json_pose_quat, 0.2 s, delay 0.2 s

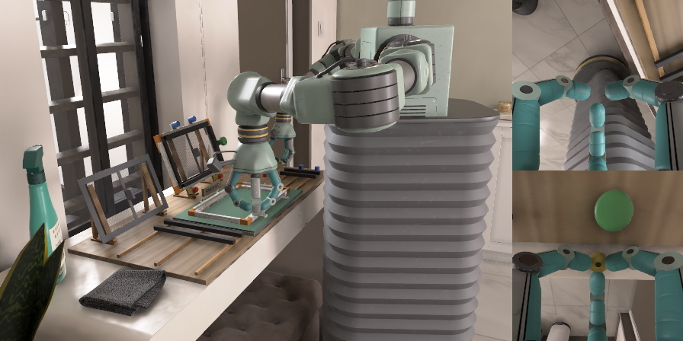R 338 -474 22, 4 12 -99, 65 -76 -7, 15, tips 0 -16 133, 15 9 133, -12 7 132. L 366 347 144, 0 0 -100, 93 -37 0, 19, tips 0 18 133, 15 -9 133, -15 -9 132. Base. Camera 277 1267 504, 9 -96 -28, -100 -8 -3
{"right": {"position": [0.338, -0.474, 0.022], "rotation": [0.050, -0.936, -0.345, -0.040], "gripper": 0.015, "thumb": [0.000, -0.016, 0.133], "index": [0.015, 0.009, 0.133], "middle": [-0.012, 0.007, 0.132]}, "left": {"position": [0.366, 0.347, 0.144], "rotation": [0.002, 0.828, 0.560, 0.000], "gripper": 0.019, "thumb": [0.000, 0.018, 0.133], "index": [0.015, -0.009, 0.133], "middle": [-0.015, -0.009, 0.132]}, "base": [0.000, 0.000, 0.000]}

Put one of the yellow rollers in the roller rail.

{"right": {"position": [0.336, -0.426, 0.059], "rotation": [0.050, -0.937, -0.344, -0.039], "gripper": 0.001, "thumb": [0.000, -0.007, 0.127], "index": [0.004, 0.002, 0.125], "middle": [-0.004, 0.001, 0.127]}, "left": {"position": [0.365, 0.347, 0.144], "gripper": 0.020, "thumb": [0.000, 0.019, 0.133], "middle": [-0.015, -0.010, 0.132]}}
